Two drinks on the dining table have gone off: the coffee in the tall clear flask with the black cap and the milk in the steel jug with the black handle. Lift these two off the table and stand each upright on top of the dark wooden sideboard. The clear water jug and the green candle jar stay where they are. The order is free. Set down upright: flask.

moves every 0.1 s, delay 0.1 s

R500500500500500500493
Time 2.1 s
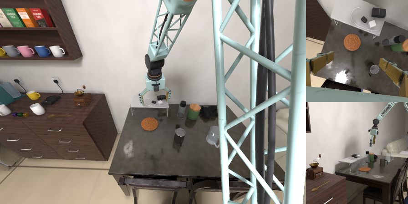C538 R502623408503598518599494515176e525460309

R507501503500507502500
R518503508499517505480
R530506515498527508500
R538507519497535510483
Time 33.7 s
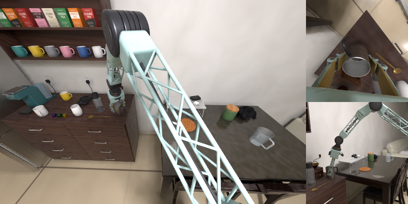C538 R411666442482594527417500445085e475508346

hold
hold
R500499499
hold
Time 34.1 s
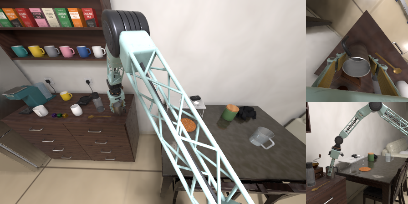C538 R411666442482594527417500445085e475508346

hold
R500500500500500500540
R500500500500500500540
R500500500500500500540
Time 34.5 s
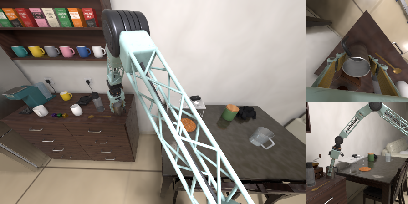C538 R411666442482594528417500445095e475508346

hold
hold
hold
hold
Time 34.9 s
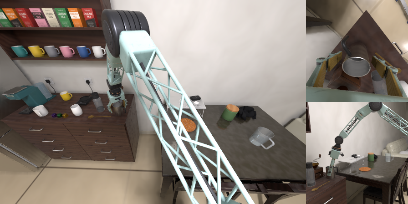C538 R411666442482594527417500445125e475508346

R502490497
R505477493
R508462489
R509453487
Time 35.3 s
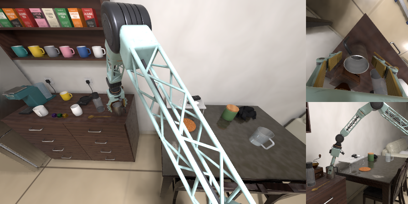C538 R413658440482594528417500445125e478501342

R510448486
R511446484
R510447485
R510448485
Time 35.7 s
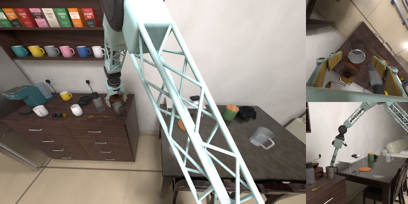C538 R417638434481594529417500445125e484489333

R509453487
R507462490
R504477494
R502491498
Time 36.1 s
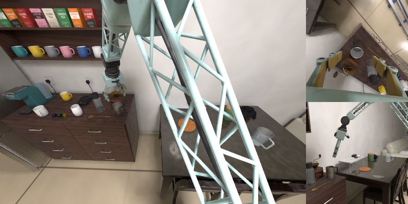C538 R420619429482594528417500445125e492477322

hold
hold
hold
hold
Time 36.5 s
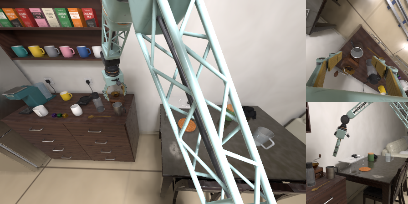C538 R420619429482594528417500445125e492477322

hold
hold
hold
hold
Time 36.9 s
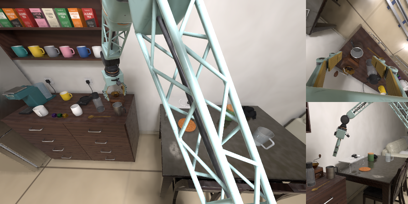C538 R420619429482594527417500445125e492477322

hold
hold
hold
hold
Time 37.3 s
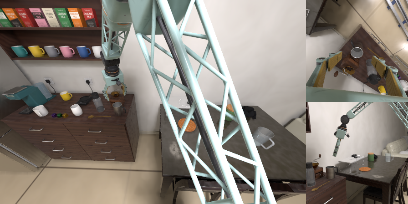C538 R420619429482594527417500445125e492477322

hold
hold
hold
hold
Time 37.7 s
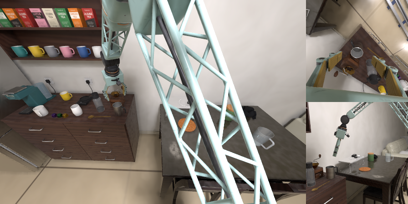C538 R420619429482594527417500445125e492477322

done
